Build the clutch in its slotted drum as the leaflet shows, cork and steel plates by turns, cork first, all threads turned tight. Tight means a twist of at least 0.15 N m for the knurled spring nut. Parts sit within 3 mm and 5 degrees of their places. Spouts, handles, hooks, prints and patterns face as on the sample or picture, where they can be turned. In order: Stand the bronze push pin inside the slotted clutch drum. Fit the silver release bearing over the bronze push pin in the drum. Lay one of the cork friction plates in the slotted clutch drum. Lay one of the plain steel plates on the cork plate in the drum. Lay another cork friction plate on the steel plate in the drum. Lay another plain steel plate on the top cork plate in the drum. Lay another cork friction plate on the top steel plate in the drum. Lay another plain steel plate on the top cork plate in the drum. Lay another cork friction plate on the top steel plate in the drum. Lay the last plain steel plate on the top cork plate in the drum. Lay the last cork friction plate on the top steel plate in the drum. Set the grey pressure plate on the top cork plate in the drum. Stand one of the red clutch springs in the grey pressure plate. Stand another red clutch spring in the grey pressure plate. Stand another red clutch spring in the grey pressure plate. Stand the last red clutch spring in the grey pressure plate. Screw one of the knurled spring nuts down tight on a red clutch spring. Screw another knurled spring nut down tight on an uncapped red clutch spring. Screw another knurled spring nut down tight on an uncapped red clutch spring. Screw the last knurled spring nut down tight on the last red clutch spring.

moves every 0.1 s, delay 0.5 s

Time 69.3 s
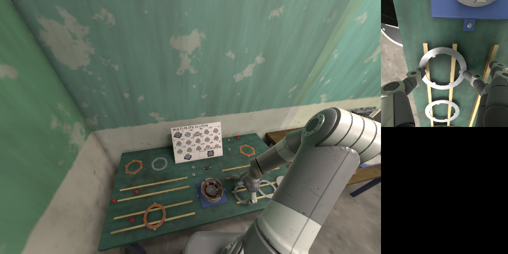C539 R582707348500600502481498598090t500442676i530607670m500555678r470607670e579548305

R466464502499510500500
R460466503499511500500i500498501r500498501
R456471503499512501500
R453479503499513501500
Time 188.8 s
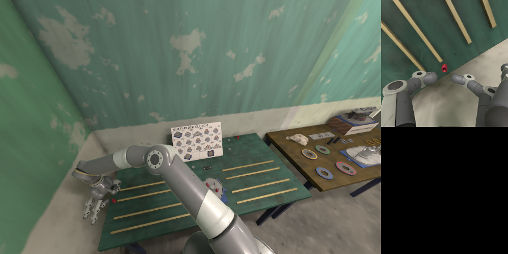C539 R381699334501600500457500410028t500473658i530624657m500525660r470624657e472596325

hold
R500507500t500499500m500501500
R500514500
R500520500
R500522500
R500518500
R500513500
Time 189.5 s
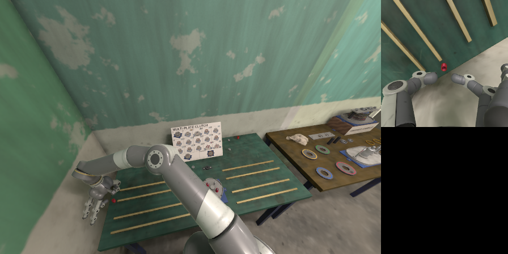C539 R380699334500600500458500409028t500473658i530624657m500525660r470624657e473596325

R501508500e500507503
R501506499
hold
hold
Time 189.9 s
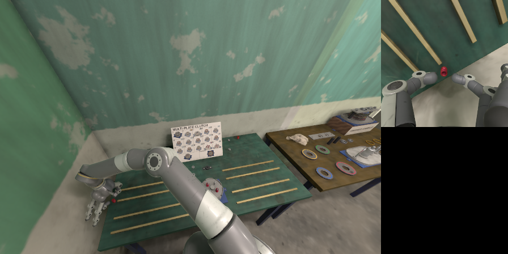C539 R380708334500600500458500409030t500473658i530624657m500525660r470624657e471602325

hold
hold
Rt500505500m500495500
hold
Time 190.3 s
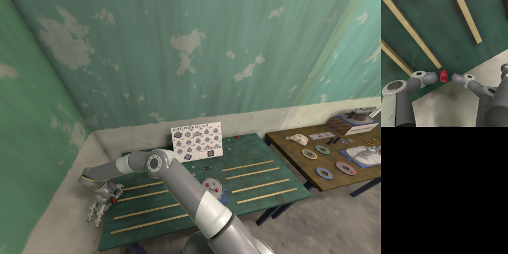C539 R380712334500600500457500409030t500472658i530624657m500525660r470624657e471604326

Rt500505500m500495500
Rt500503500m500495500
Rt500503500m500495500
Rm500495500
Rt500503500m500495500
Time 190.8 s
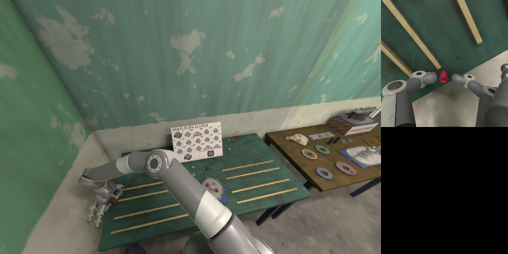C539 R380712334500600500458500409028t500473658i530624657m500525660r470624657e471604326

Rt500500499m500498498
Rt500501498i500499501m500496497r500496503
Rt500503497i500496504m500493495r500493506
Rt500504498i500493506m500493497r500492506
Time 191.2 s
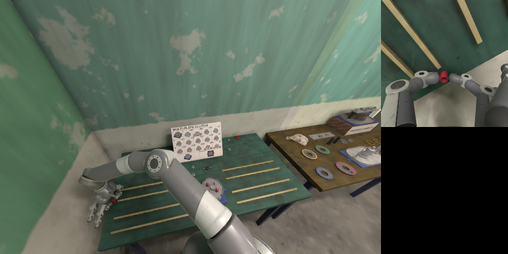C539 R380712334500600500458500409017t500478658i530624657m500518660r470624657e471604326

Rt500505498i500492506m500493497r500492506
R500499500i500492506r500492506
R500495500i500492506r500492505
R501489500i500492505m500493497r500492505
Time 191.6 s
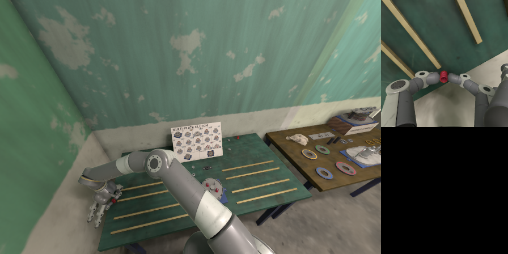C539 R380712334500600500458500409014t500478657i530624657m500516660r470622658e471604326

R507482501500502500500i500492505r500492505
R515477501500505500500i500492505r500492504
R530478502500510500500i500493504r500493504
R544484502500515500500i500493504r500493504e537469518
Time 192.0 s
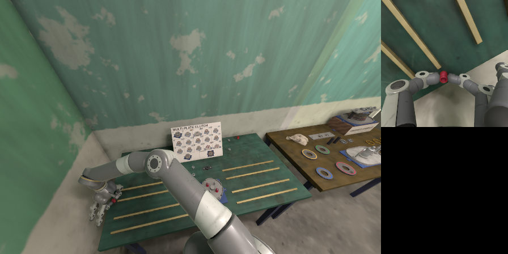C539 R380712334500600500458500409013t500479657i530616663m500515659r470614665e471604326

R551488503499517500500i500493504
R552490503499517500500i500494503r500494503
R552491502500517500500i500494503
R552491502500517500500
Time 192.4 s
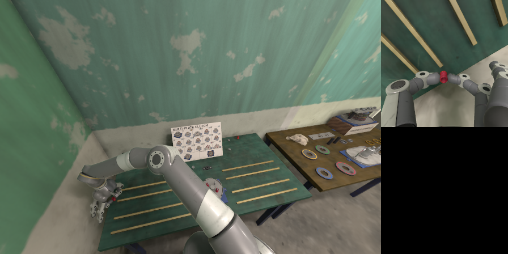C539 R385704335500600501453500412012t500479657i530606670m500515659r470603671e478594329

R552491503499518500500e541475504
R552491503499518500500e541477502
R552491502499517499500e540476498
R551491502499517499500e539476494
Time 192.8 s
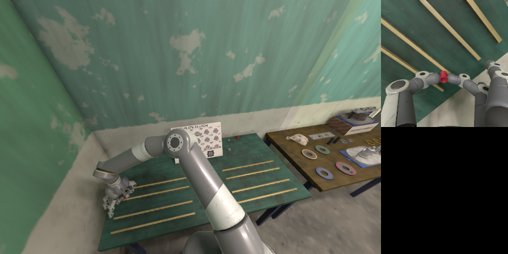C539 R404700336499600501434500424012t500479657i530599674m500515659r470598675e491584334

R551491503499517500500e538476491
R552491503500517500500e539476488
R552491503500517500500
R551491502499517500500
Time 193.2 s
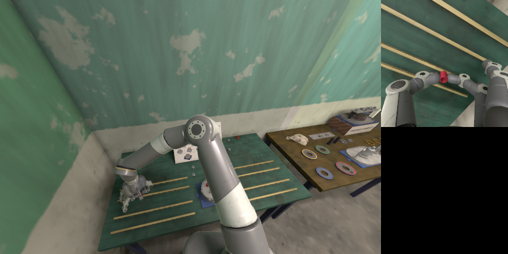C539 R427696337498600501417499445012t500479657i530595676m500515659r470595676e510571336

R551491503499517500500
R552491503499517499500
R551491502499517499500e533482476
R551492502500517500500e533483474
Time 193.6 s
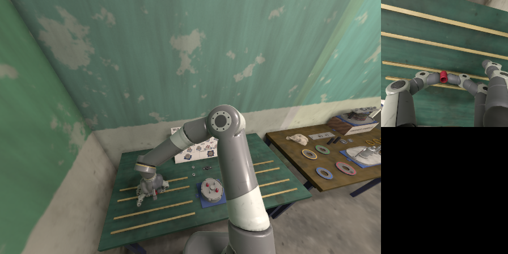C539 R450692338498600501405498468012t500479657i530595676m500515659r470595676e528560332

R552493503500517500500
R552494503499517500500
R552496503499517500500
R552498503499517500500
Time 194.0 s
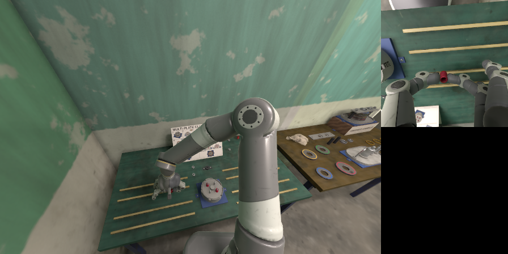C539 R472687340498600501400498494012t500479657i530595676m500515659r470595676e543550323

R549501502500517500500
R545504502500515500500
R537506502499512500500e514500490
R529507502499509500500e511502495
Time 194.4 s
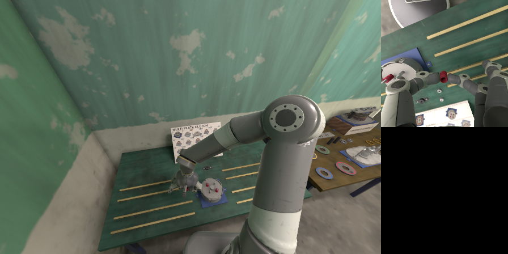C539 R495684341497600502402497521012t500479657i530595676m500515659r470595676e557543310

R519506501500506499500e506501497
R510503500500504499500
R504501500
hold
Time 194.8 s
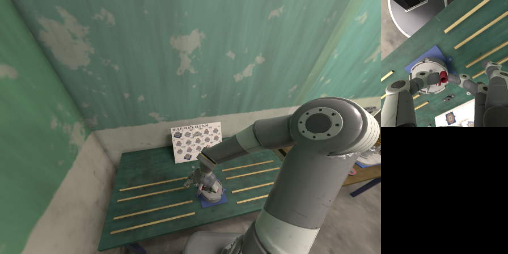C539 R517685342496600502410496544012t500479657i530595676m500515659r470595676e565539299

hold
hold
hold
hold
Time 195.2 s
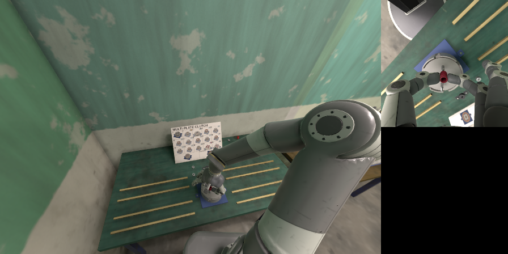C539 R526687343497600502416496554012t500479657i530595676m500515659r470595676e570540298

hold
R499503499501500499500
R499507499
R499509500
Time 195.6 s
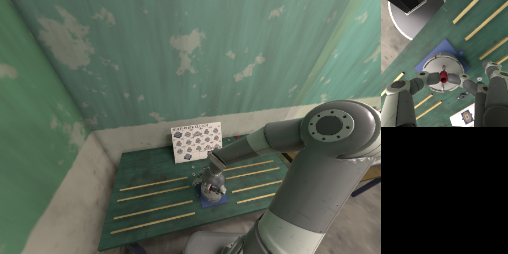C539 R526687343497600502416497554012t500479657i530595676m500515659r470595676e569540298

R500510500501500500500
R500511500
R500511499
R500511500
R500510500
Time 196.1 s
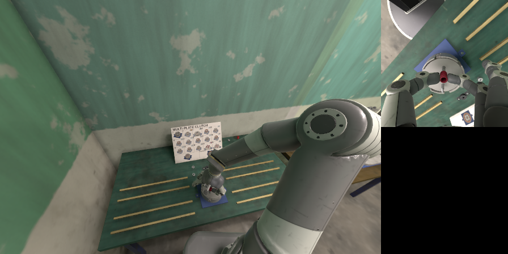C539 R526689343498600502416497554012t500479657i530595676m500515659r470595676e568540299

R500508500
R500506500
R500504500
hold
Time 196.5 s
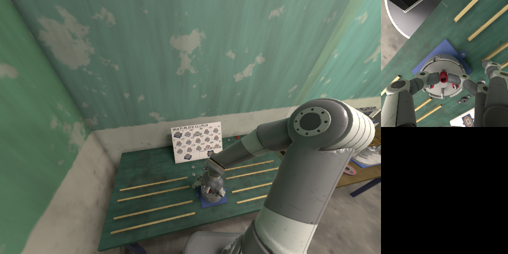C539 R526695343498600503416497554012t500479657i530595676m500515659r470595676e567542305

hold
hold
Rt500502500m500496499
Rt500500499m500499500
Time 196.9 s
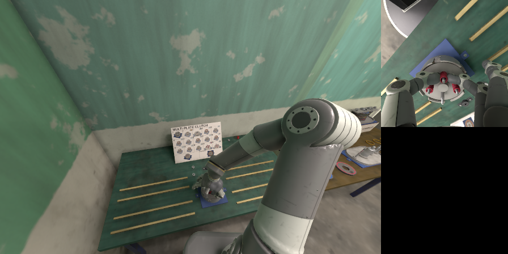C539 R526697343498600503416496554012t500480657i530595676m500515659r470595676e566544307

Rt500498500m500501500
Rt500497500m500503500
Rt500496500m500504499
Rt500493500i500508496m500509499r500508496
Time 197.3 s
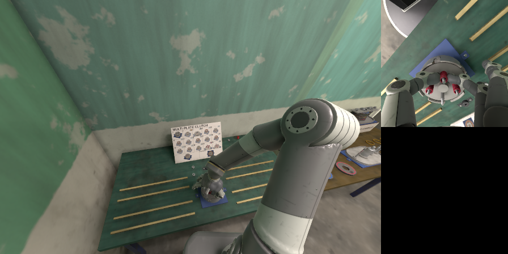C539 R526698343498600503416496554012t500480657i530595676m500515659r470595676e566544308

Rt500496500i500519490m500507500r500519490
Ri500520489r500520489
Rt500499501i500518488r500516489
Ri500512490r500512490
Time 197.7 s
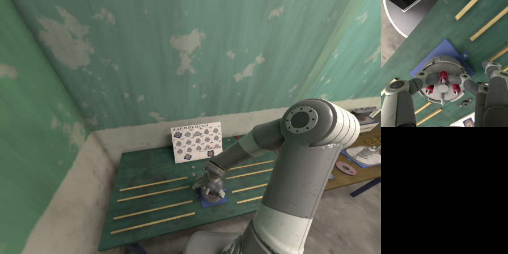C539 R526698343498600503416496554018t500477657i530595676m500518660r470595676e566544307

R500494500i500509493r500509492
R500485500i500506495m500501500r500507495
R503476503500503500500
R508469511501507500500r500501499
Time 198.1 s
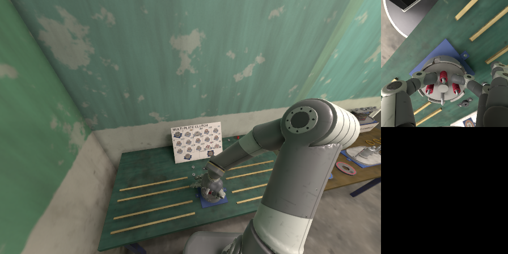C539 R526698343498600503416496554028t500473657i530613666m500524660r470613666e566544307

R514474521502512500500
R518487528503516500500r500501499
R520497533503518500500r500503497e505504506
R521501534504519500500r500503497e506506510
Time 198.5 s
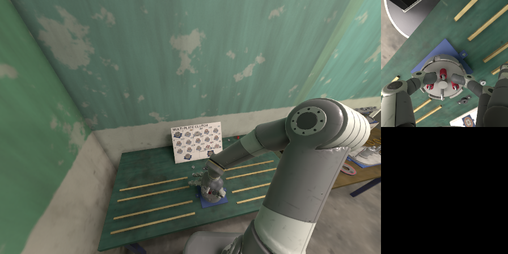C539 R526693343498600503416496554029t500472658i530624658m500525660r470624657e566542304

R522501533504519500500r500504496
R521500532505519500500r500503497
R521500532505519501500r500503497
R521501533505519501500
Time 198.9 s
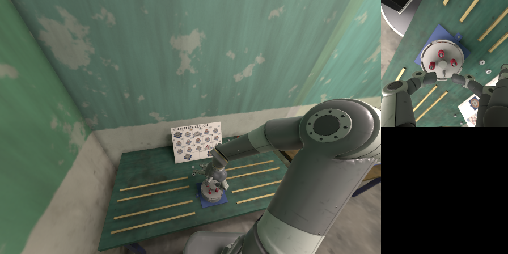C539 R533684355499600508431494572030t500472658i530624657m500525660r470621660e568539297

R521501533505519501500
R521502533505518502500r500503497
R521502533505518502500r500506494
R521503532506519502500
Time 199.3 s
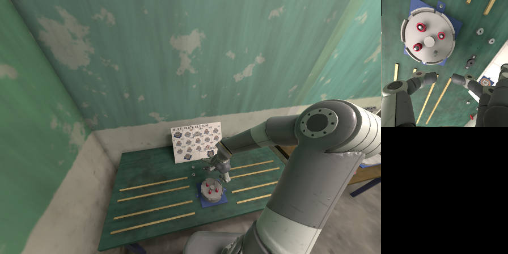C539 R541685368501599513452489587030t500472658i530624657m500525660r470620661e569541301

R520504533506518502500r500507494
R520504533506518503500e505512514
R522505533506518503500r500503497
R522506532506518503500r500503497
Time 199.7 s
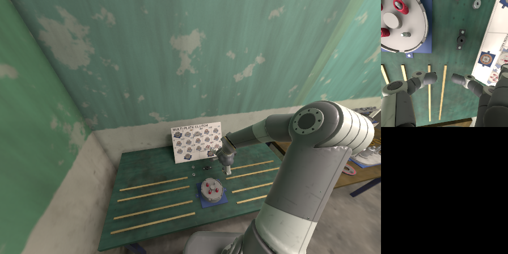C539 R551686383503598519479482596030t500472658i530624657m500525660r470618663e571544306

R520506533506518504500
R520505533506518504500r500505496
R521505533506518504500
R521506532506517504500
